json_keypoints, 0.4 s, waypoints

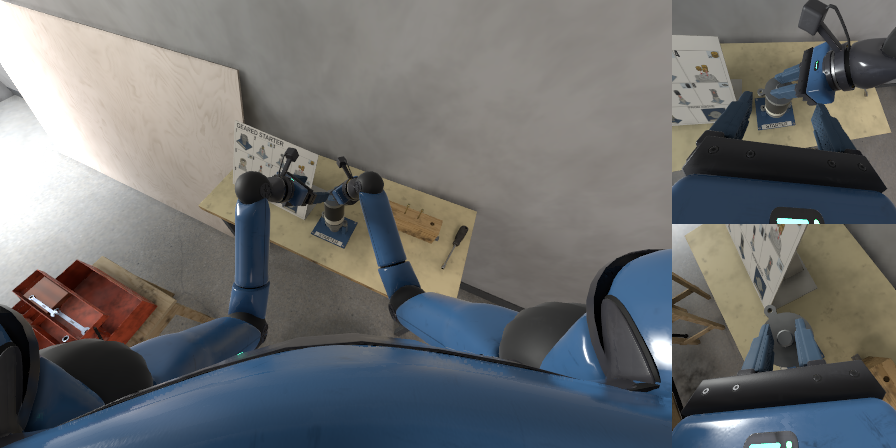R 624 -37 247, 51 40 -76, 62 -78 0, 31. L 556 28 362, 51 -54 -67, -73 -68 0, 80. Base. Camera 98 -5 922, 51 -4 -86, -7 -100 0
{"right": {"points": [563.4, -84.5, 338.3, 608.3, -16.6, 246.5, 640.0, -56.4, 246.7]}, "left": {"points": [495.0, 92.2, 442.9, 519.7, -6.6, 362.2, 592.5, 61.9, 362.5]}, "base": [0.0, 0.0, 0.000]}

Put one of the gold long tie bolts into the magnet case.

{"right": {"points": [563.3, -84.7, 338.1, 606.6, -14.9, 246.2, 641.7, -58.8, 246.6]}, "left": {"points": [495.5, 92.2, 443.5, 519.6, -6.7, 362.6, 592.6, 61.6, 362.6]}, "base": [-0.1, -0.1, 0.000]}
